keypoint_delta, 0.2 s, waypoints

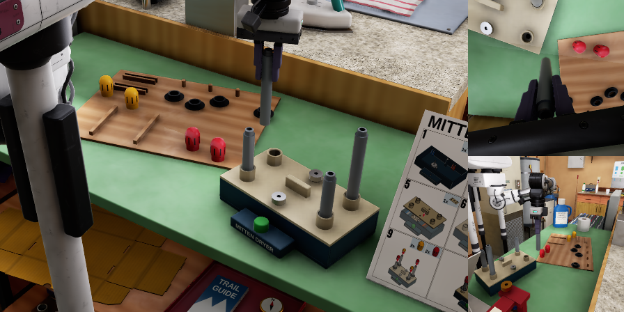R 73 550 1088, 0 100 0, -98 0 22, 20. Base. Camera 768, 1 56 83, 100 -2 0

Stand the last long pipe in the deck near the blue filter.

R514498454481500504520500495 B500500500
